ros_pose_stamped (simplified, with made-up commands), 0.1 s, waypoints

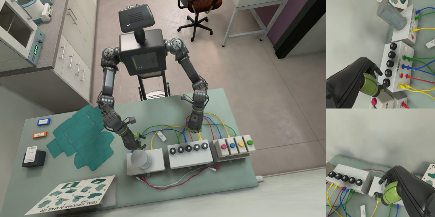R 632 -59 362, -13 51 -85, 98 -5 -18, 14, tips 15 27 125, 15 67 125, 6 43 74, -10 41 66, -21 39 60. L 584 245 282, 22 28 -94, -77 64 1, 14, tips 15 -26 125, 15 -68 126, 6 -43 74, -10 -40 66, -21 -39 60. Base. Camera 835 76 1175, -42 -1 -91, 14 99 -7
right_pose: {position: {x: 0.6321, y: -0.0593, z: 0.3623}, orientation: {x: -0.714, y: -0.645, z: -0.127, w: 0.240}}
right_gripper: {position: 0.0136}
right_thumb: {thumb_x: 0.0153, thumb_y: 0.0266, thumb_z: 0.1246}
right_index: {index_x: 0.0154, index_y: 0.0670, index_z: 0.1253}
right_middle: {middle_x: 0.0058, middle_y: 0.0434, middle_z: 0.0740}
right_ring: {ring_x: -0.0097, ring_y: 0.0405, ring_z: 0.0661}
right_little: {little_x: -0.0210, little_y: 0.0388, little_z: 0.0598}
left_pose: {position: {x: 0.5841, y: 0.2447, z: 0.2824}, orientation: {x: -0.415, y: 0.892, z: 0.082, w: 0.159}}
left_gripper: {position: 0.0140}
left_thumb: {thumb_x: 0.0154, thumb_y: -0.0264, thumb_z: 0.1246}
left_index: {index_x: 0.0149, index_y: -0.0678, index_z: 0.1259}
left_middle: {middle_x: 0.0061, middle_y: -0.0431, middle_z: 0.0738}
left_ring: {ring_x: -0.0097, ring_y: -0.0401, ring_z: 0.0657}
left_little: {little_x: -0.0214, little_y: -0.0386, little_z: 0.0597}
base: {forward: 0.0000, left: 0.0000, turn_left: 0.000}

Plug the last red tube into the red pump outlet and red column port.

right_pose: {position: {x: 0.6319, y: -0.0595, z: 0.3622}, orientation: {x: -0.714, y: -0.645, z: -0.127, w: 0.240}}
right_gripper: {position: 0.0148}
right_thumb: {thumb_x: 0.0157, thumb_y: 0.0259, thumb_z: 0.1245}
right_index: {index_x: 0.0153, index_y: 0.0667, index_z: 0.1252}
right_middle: {middle_x: 0.0057, middle_y: 0.0435, middle_z: 0.0742}
right_ring: {ring_x: -0.0097, ring_y: 0.0406, ring_z: 0.0661}
right_little: {little_x: -0.0208, little_y: 0.0388, little_z: 0.0599}
left_pose: {position: {x: 0.5838, y: 0.2450, z: 0.2824}, orientation: {x: -0.415, y: 0.892, z: 0.082, w: 0.160}}
left_gripper: {position: 0.0144}
left_thumb: {thumb_x: 0.0158, thumb_y: -0.0257, thumb_z: 0.1237}
left_index: {index_x: 0.0147, index_y: -0.0673, index_z: 0.1258}
left_middle: {middle_x: 0.0057, middle_y: -0.0435, middle_z: 0.0737}
left_ring: {ring_x: -0.0096, ring_y: -0.0410, ring_z: 0.0642}
left_little: {little_x: -0.0212, little_y: -0.0386, little_z: 0.0598}
base: {forward: 0.0875, left: -0.0210, turn_left: -0.003}
